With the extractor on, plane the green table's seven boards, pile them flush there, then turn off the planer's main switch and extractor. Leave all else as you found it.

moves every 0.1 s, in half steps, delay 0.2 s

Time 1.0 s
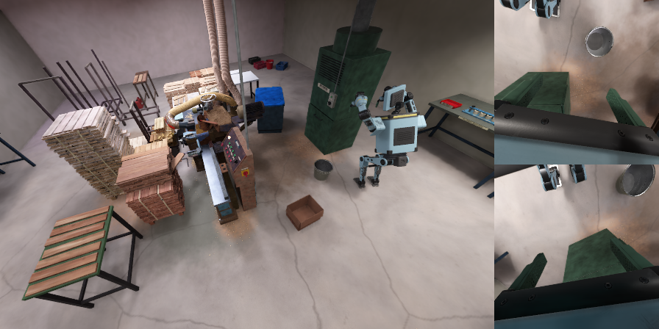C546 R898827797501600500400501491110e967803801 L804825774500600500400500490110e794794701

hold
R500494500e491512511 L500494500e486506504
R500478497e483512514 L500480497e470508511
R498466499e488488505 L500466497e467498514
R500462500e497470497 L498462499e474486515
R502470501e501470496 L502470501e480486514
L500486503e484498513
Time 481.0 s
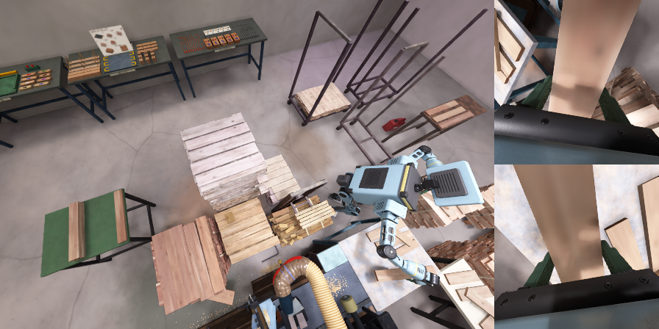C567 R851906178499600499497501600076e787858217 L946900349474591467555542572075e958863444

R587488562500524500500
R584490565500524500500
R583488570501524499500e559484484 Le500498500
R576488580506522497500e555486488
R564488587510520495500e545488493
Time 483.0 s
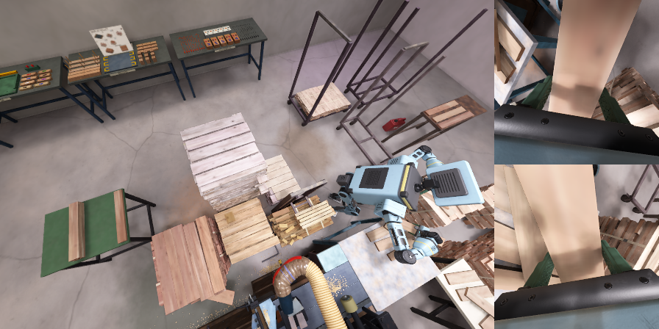C567 R892901263518591538540458581076e812854211 L946901349474591467555542572075e958863444

hold
R497498497
hold
hold
hold
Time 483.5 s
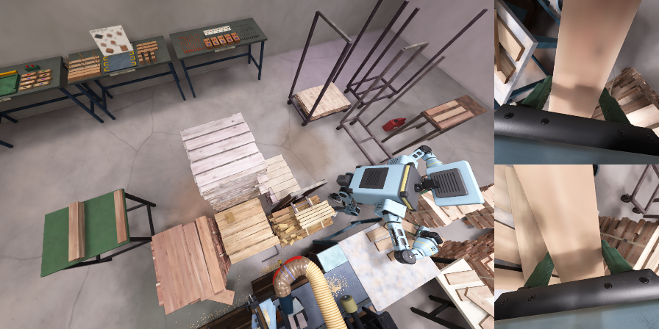C567 R892901263518591538540458581076e812855211 L946901349474591467555542572075e958863444

hold
hold
hold
hold
hold
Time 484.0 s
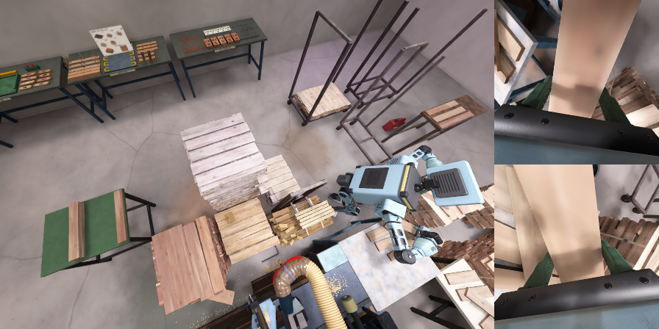C567 R892901263518591538540458581076e812855211 L946901349474591467555542572075e958863444

B499501500
B497503500
B495506499
B493509499
B492511499
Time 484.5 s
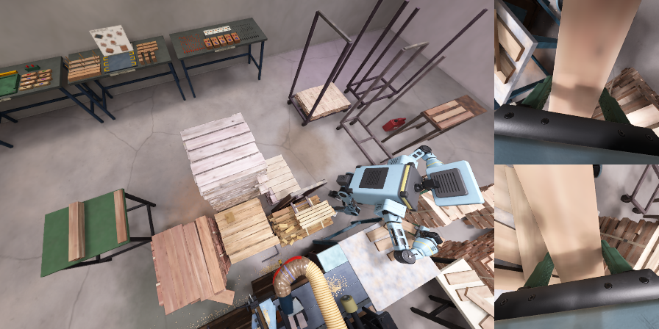C567 R891901264518591538540458581076e811855212 L946901350474591467555542572075e958863445

B490513499
B488515498
B486518498
B484520498
B482522498
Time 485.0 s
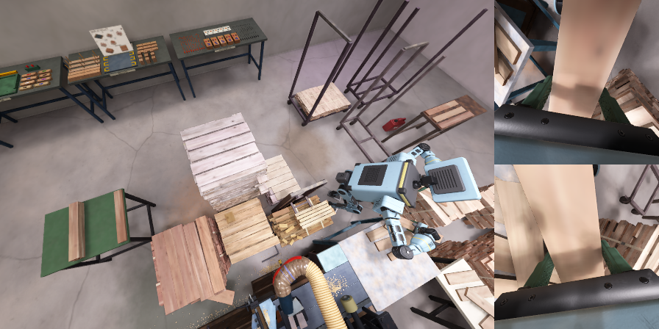C567 R890901272518591538541458581076e809855222 L945901358474591467556542571075e958863454

B481524498
B479526498
B478528498
B477530497
B475532497
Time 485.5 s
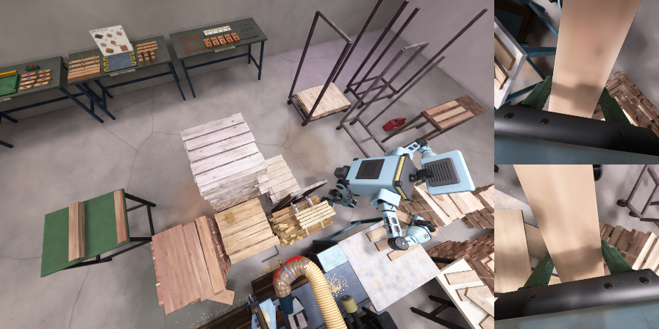C567 R888901288519591537541458581076e806855239 L943901374474591467556542571075e957863470

B474533497
B473534497
B472535497
B471537497
B470538497
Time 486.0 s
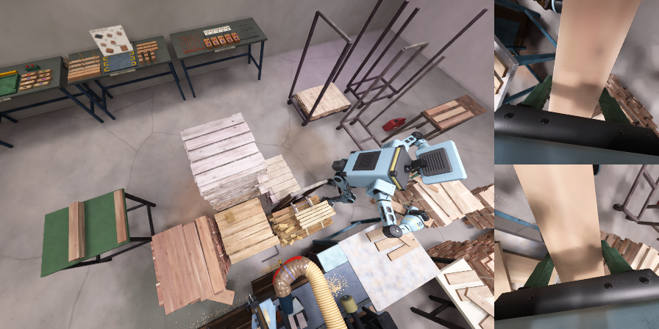C567 R884901310519591537542458580076e803855262 L941901395473591467557542570075e956863492

B470539496
B469539496
B469539496
B468540497
B468541496
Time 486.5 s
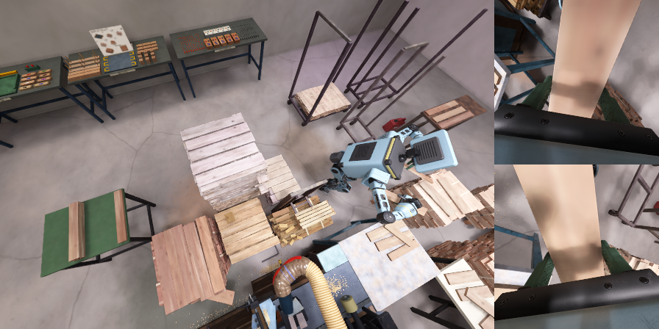C567 R881901336520591537543458580076e799855289 L938901420473591468558542570075e955863517

B468541496
B468541496
B468540497
B468540497
B468540496
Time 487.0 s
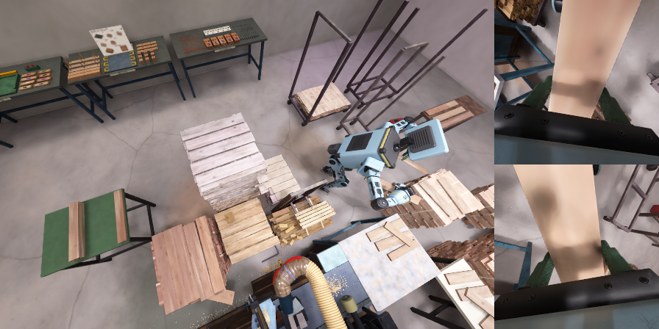C567 R878901363520591537544458579076e795855318 L936901446473591468559542569075e954863543

B469539496
B470538497
B471537497
B472536496
B472535496
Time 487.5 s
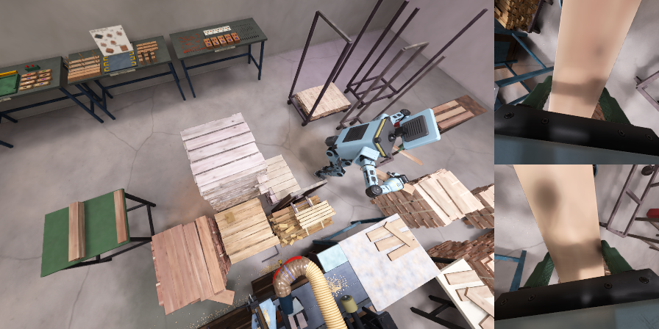C567 R875901389521591536545458579076e791855345 L935901472472591468560542568075e953863568

B473534497
B474533498
B476531498
B477529497
B478527497
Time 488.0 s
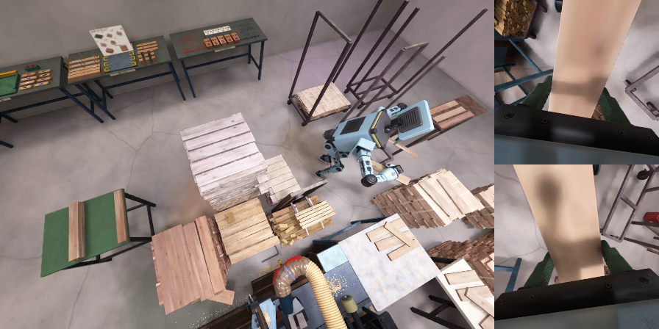C567 R873901412521591536546458578076e789855368 L933901495472591469561542567075e953863590

B480525498
B482524498
B483522498
B484519498
B486517498
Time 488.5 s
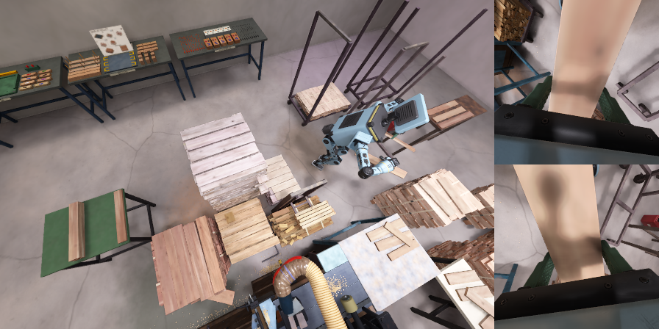C567 R872901430521591536547458578076e787855386 L933901511471591469561542567075e954863606

B489515499
B491512499
B492510499
B494508499
B496505500
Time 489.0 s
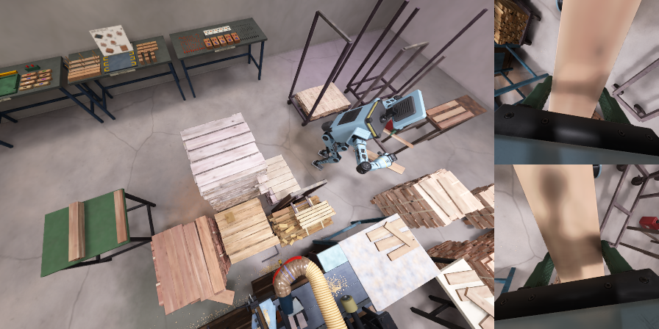C567 R871901440522591536547458578076e786855396 L933901521471591469562542566075e954863615

B498502500
hold
hold
hold
hold
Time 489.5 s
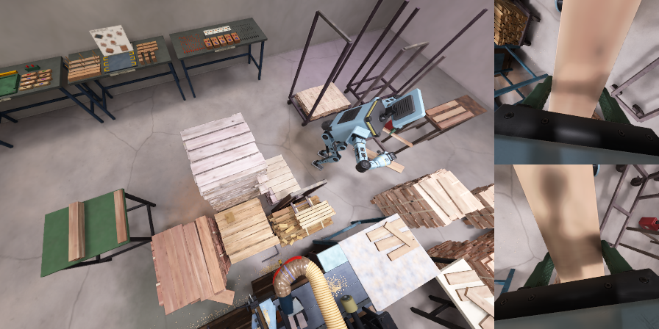C567 R871901442522591536548458577076e786855397 L932901523471591469562542566075e954863616

hold
hold
hold
hold
B499499499
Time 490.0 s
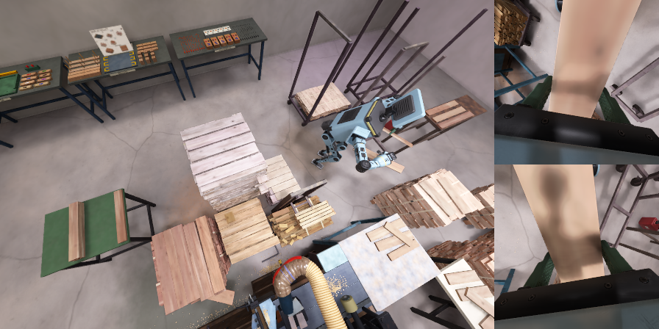C567 R871901442522591536548458577076e786855397 L932901523471591469562542566075e954863616

B496498498
B493497495
B490495493
B486493491
B483492489
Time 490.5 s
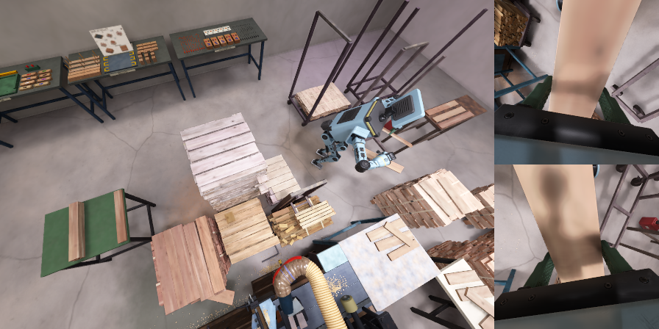C567 R867901442522591536548458577076e781855398 L930901523471591469562542566075e952863615

B480490487
B477489485
B474488483
B471486481
B468484479
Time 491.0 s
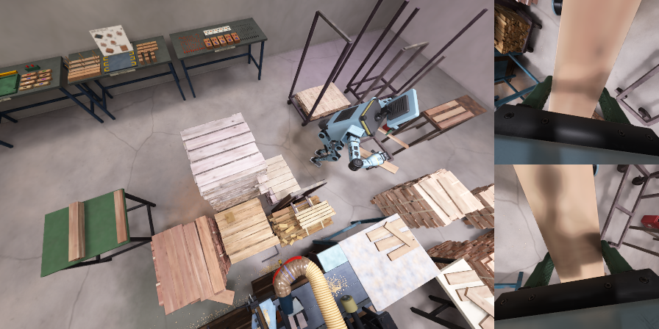C567 R851901442524591534552458575076e762855404 L918901520469591471565542563075e943863611

B465483477
B462483475
B459482473
B457480472
B455479470
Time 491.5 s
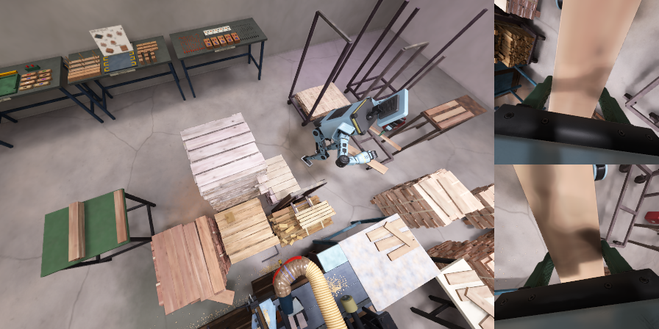C567 R823901445527591532558458570076e729855415 L895901517467591474571542557075e928863605

B452477468
B450477467
B447476466
B445475464
B443474463
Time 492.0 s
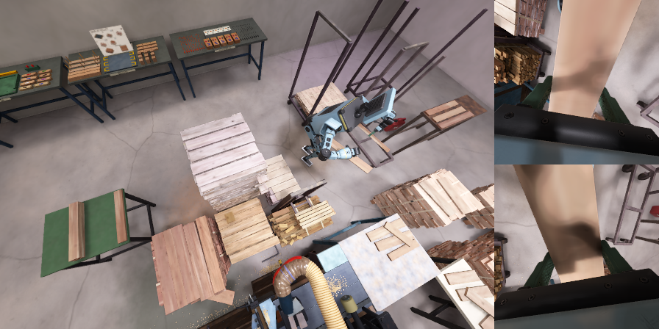C567 R784901453530591529566458562076e686855435 L865901516464591478577542548075e907863600

B441473461
B440472460
B438472460
B436472459
B435471457
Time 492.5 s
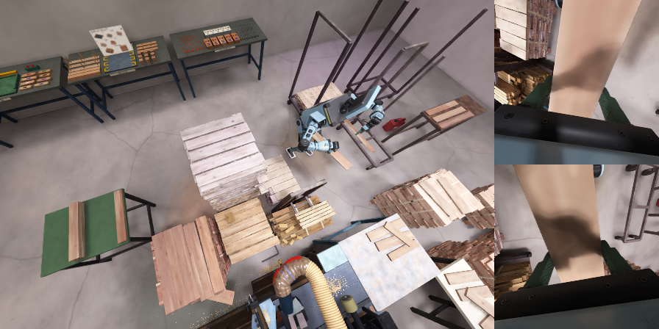C567 R738901469534591524574458552076e638855465 L827901519461591483583542537075e880863596

B434470456
B433470456
B432469456
B431469456
B430469455
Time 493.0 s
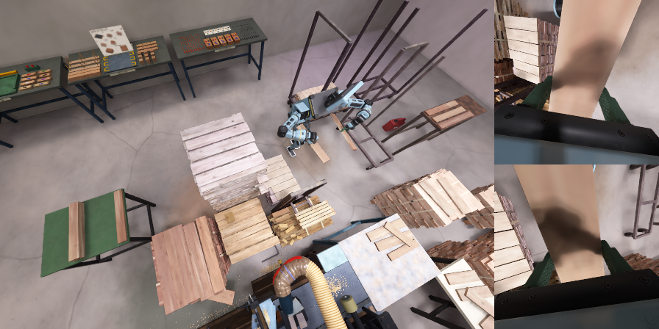C567 R690901494538591519582458539076e590855507 L785901529459591490588542523075e850863597

B430469454
B430469454
B430469454
B430468454
B430468454
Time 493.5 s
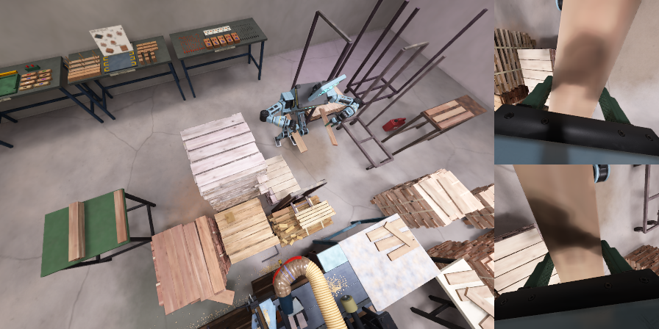C567 R644901529540591512587458525076e548855559 L744901548458591497590542507075e820863603

B430469455
B431469455
B431469455
B432470456
B433470456
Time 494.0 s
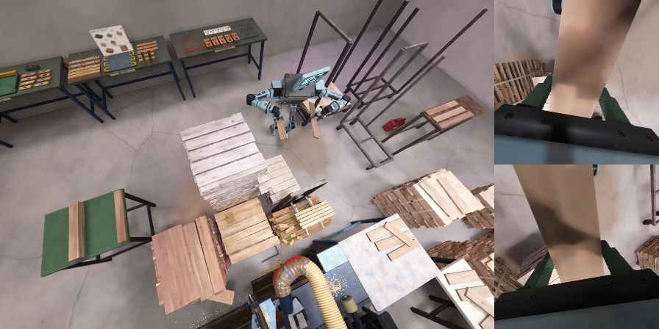C567 R605901572542591505590458510076e515855618 L707901573458591504590542492075e791863614

B434470457
B436471458
B437472459
B439472460
B440473461
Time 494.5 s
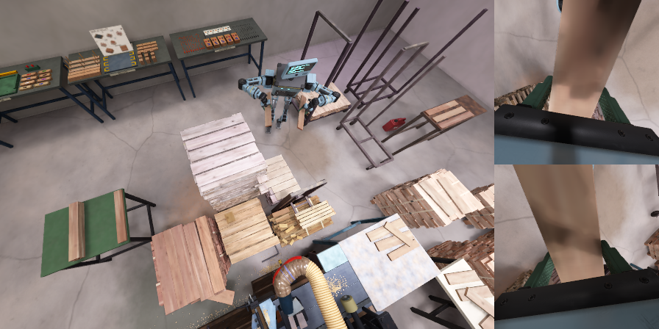C567 R575901618542591498591458495076e494855677 L676901602459591511588542477075e765863629

B442474462
B444474463
B446475465
B448476466
B451477468
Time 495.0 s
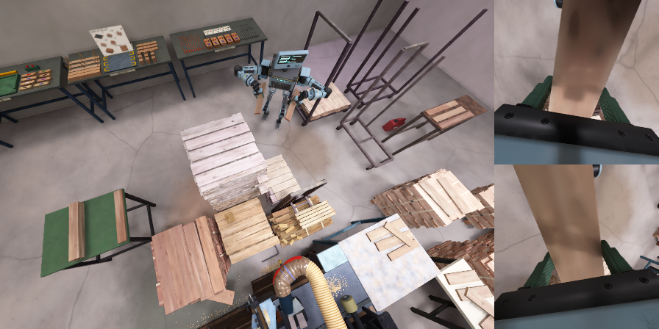C567 R555901662541591492589458482076e483855731 L653901632461591516584542465075e745863645

B453478469
B455480470
B458481472
B461481474
B464482476
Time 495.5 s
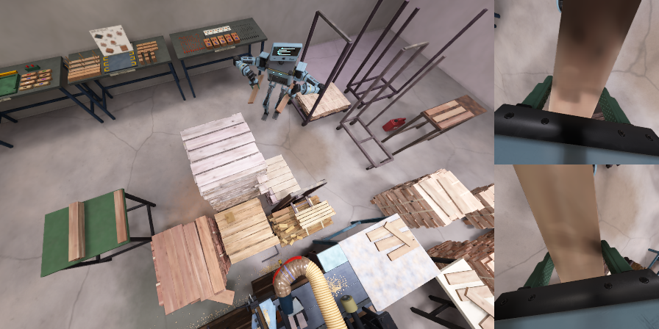C567 R543901700540591487586458472076e481855776 L637901659463591521579542455075e731863660

B466484478
B469486480
B472487482
B475488484
B478489486
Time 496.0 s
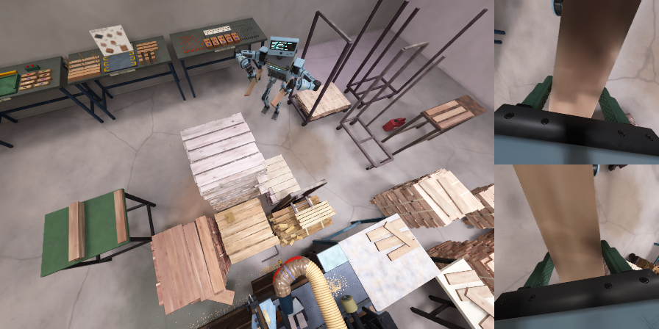C567 R538901728539591484584458464076e482855808 L628900679465591524575542449075e722863672

B482491487
B485493489
B488494492
B491495494
B494497496
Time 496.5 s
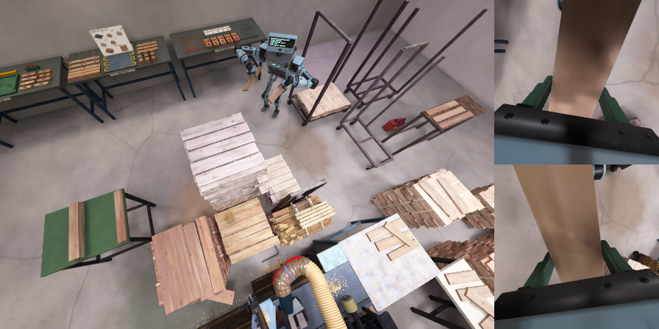C567 R536901744538591482582458460076e484855825 L623901691466591526572542445075e717863679

hold
hold
hold
hold
hold
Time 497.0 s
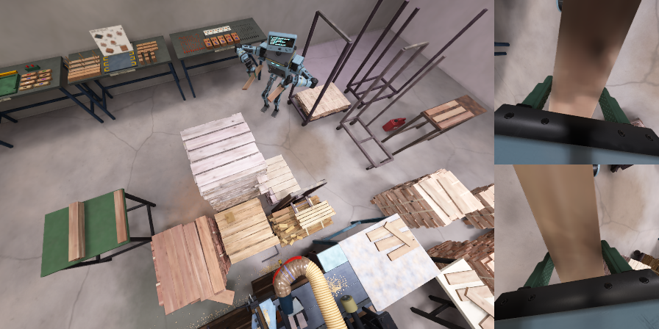C567 R536901747537591482581458460076e484855827 L622901693467591526572542444075e717863680

hold
hold
hold
hold
hold
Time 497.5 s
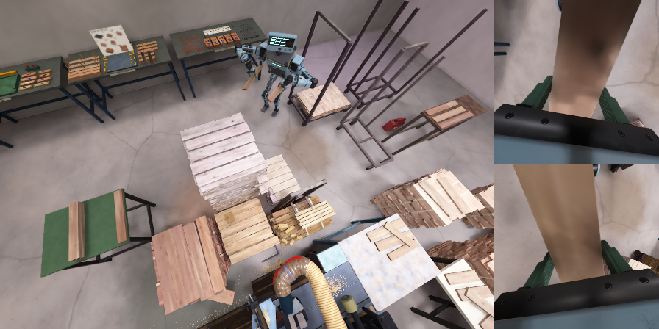C567 R536901747537591482581458460076e484855827 L622901693467591526572542444075e717863680

hold
B502500498
B507501493
B514501484
B522501475
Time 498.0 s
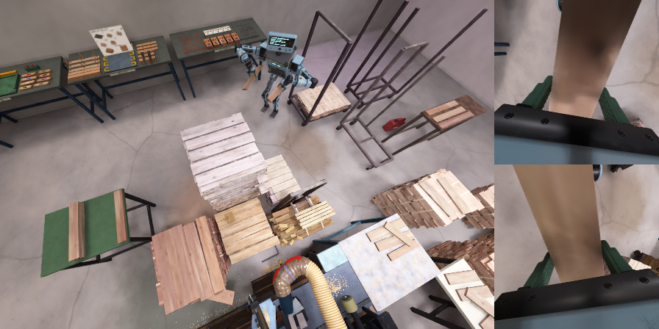C567 R535901747537591481581458459076e484855828 L622900693467591526571542444075e715863678

B530501467
B536502460
B543502453
B549502446
B554502440
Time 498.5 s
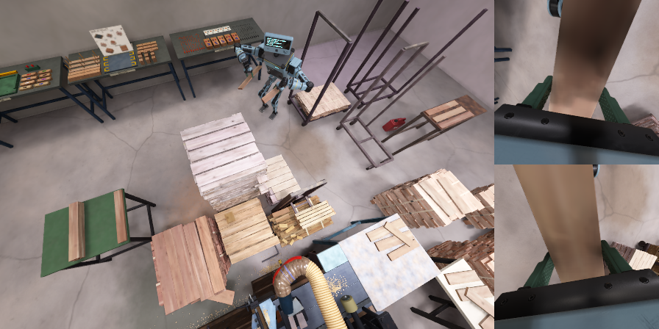C567 R522901746535591477576458450076e480855832 L602900682470591530564542436075e690863654

B559501434
B563501430
B567501426
B569501423
B571501421
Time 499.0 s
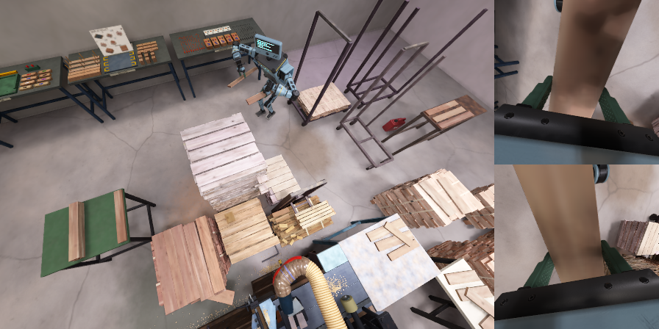C567 R495901748528591469562458433076e474855842 L556900666478591536547542423075e633863617

B572500419
B572500419
B572501420
B571501422
B568501424
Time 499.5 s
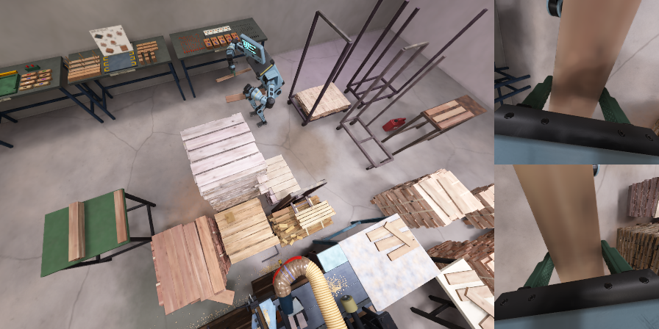C567 R462901759518591462539458418076e470855856 L497901663490591541522542412075e555863593

B565501427
B562501431
B558501436
B552501442
B546502448
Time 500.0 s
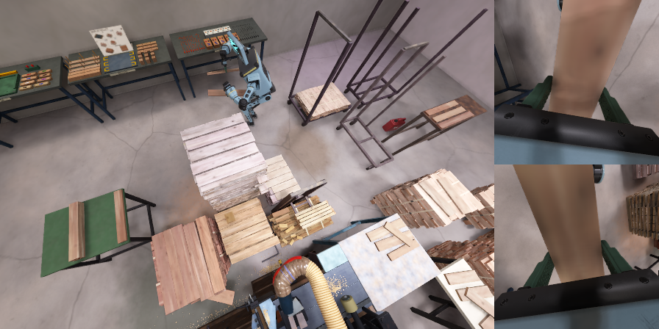C567 R436901778507591459515458410076e470855868 L443901676501591542497542409075e482863593

B541502454
B534502462
B527501470
B519501478
B512501486
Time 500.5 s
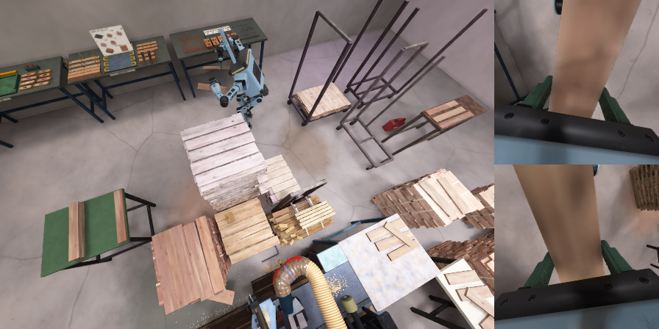C567 R422901793500591458499458409076e472855876 L412901691509591541482542411075e440863602

hold
hold
hold
hold
hold
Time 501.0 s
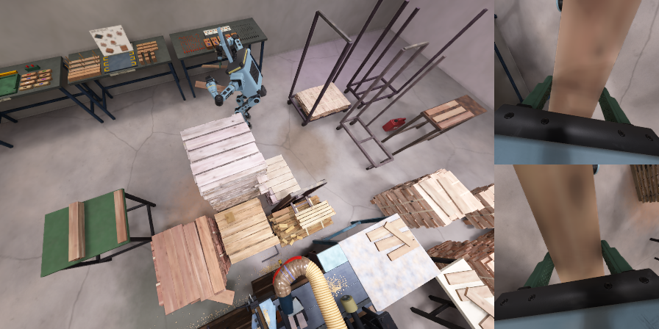C567 R421901796499591458496458409076e473855876 L407901695510591541479542412075e434863604

hold
hold
hold
hold
hold
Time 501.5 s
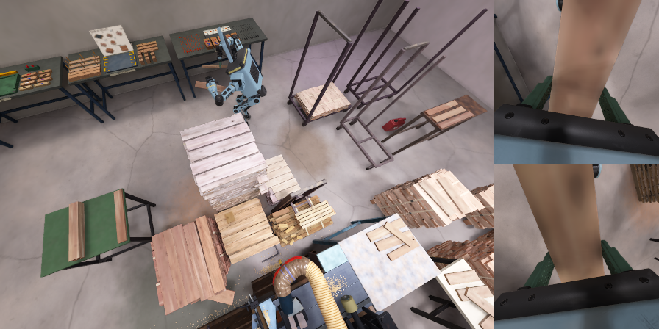C567 R421901796499591458496458409076e473855877 L407901695510591541479542412075e434863604

hold
hold
B501500500
B504501501
B508503502
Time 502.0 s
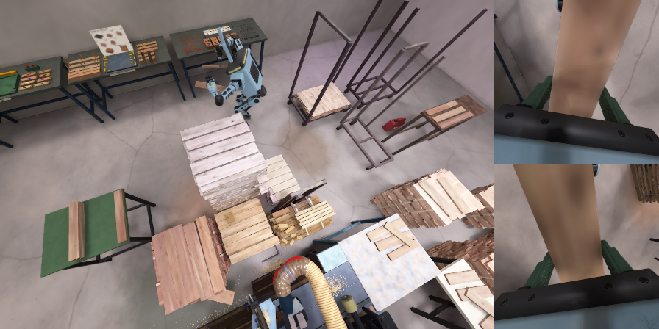C567 R421901796499591458496458409076e473855877 L407901695510591541479542412075e433863604

B511504503
B514505503
B518506504
B521508504
B524509505
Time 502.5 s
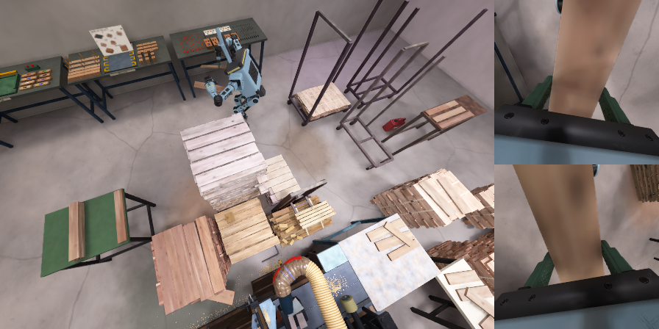C567 R415901794499591458497458409076e464855875 L402900693509591541479542412075e428863602

B527509506
B531510507
B534512507
B536513508
B538514509
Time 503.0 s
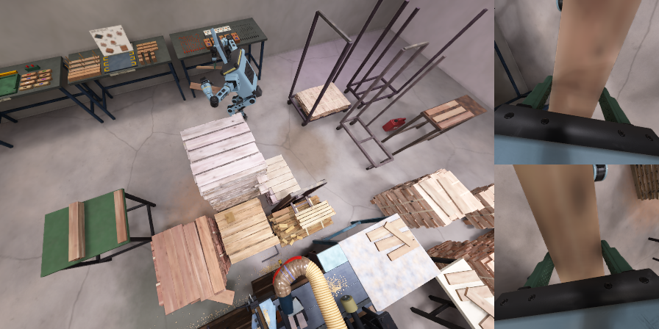C567 R398901789500591458499458409076e445855870 L387900688508591541481542411075e415863596

B542515509
B545515509
B547516510
B550518511
B552519512
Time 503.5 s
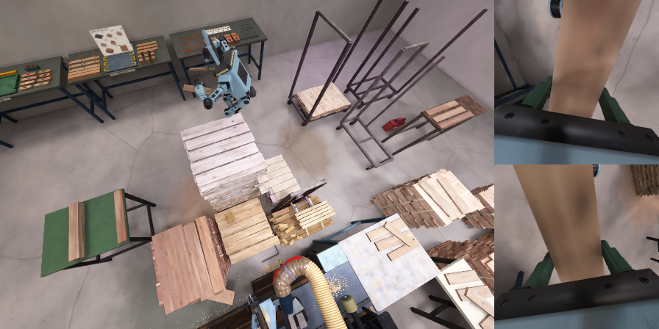C567 R373901781501591458502458409076e416855863 L366900679507591542484542411075e396863588

B554519512
B556520512
B558521512
B561522513
B563522514
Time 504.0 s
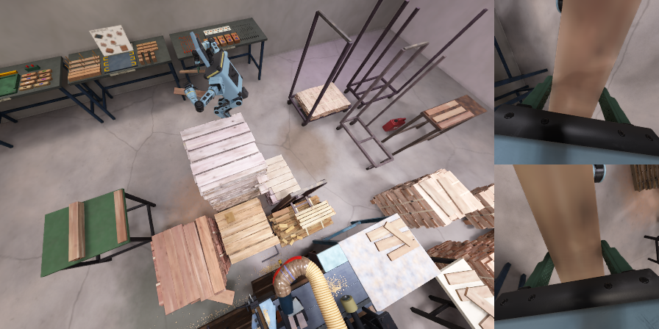C567 R341901768503591458506458409076e380855852 L338900666505591542488542410075e372863576

B564523514
B565523515
B566524515
B568524515
B570525515
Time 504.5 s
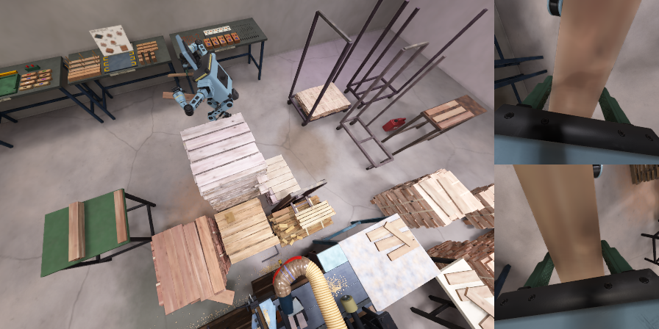C567 R304901751505591459511458410076e337855837 L306901649503591542493542410075e345863561

B571525515
B571525515
B571526516
B571526516
B572526516
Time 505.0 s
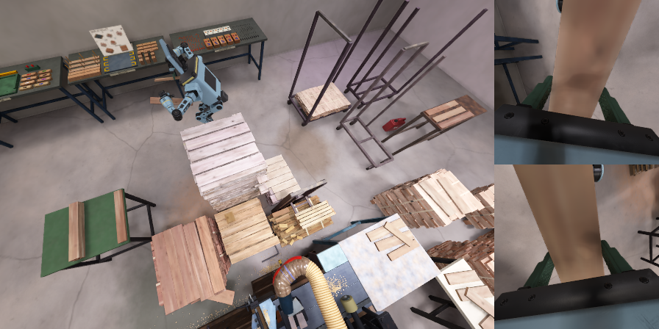C567 R263901731508591459516458411076e292855818 L272901629501591542498542409075e315863543

B573526516
B573526516
B572526515
B572526516
B572526516
